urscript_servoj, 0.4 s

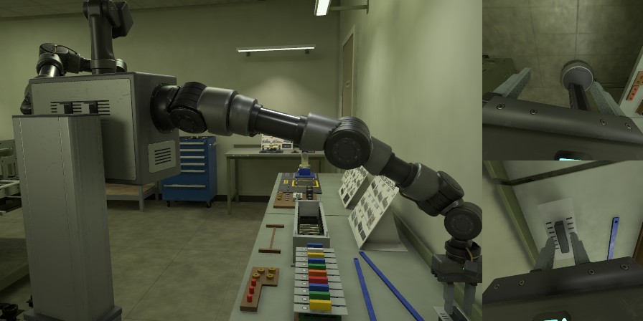R joints 45 78 -117 31 -26 47 59, 178 -872 135, 0 0 -100, -29 96 0, 30. L joints 132 40 -129 100 -75 29 143, 520 361 478, 0 0 -100, 0 -100 0, 110. Torso joints 915. Base. Camera -741 -737 605, 91 39 -15, 39 -92 -2
servoj([0.7781, 1.3630, -2.0455, 0.5409, -0.4599, 0.8230, 1.0243]) # right
rq_move(186) # right
servoj([2.3054, 0.6943, -2.2553, 1.7427, -1.3129, 0.5057, 2.4940]) # left
rq_move(0) # left
set_torso([0.915])
set_base([0.000, 0.000, 0.0000])

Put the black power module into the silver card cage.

servoj([0.6612, 1.3114, -1.9997, 0.4666, -0.3693, 0.8599, 1.0960]) # right
servoj([2.3060, 0.6959, -2.2555, 1.7442, -1.3129, 0.5050, 2.4939]) # left
set_base([0.000, 0.000, 0.0003])
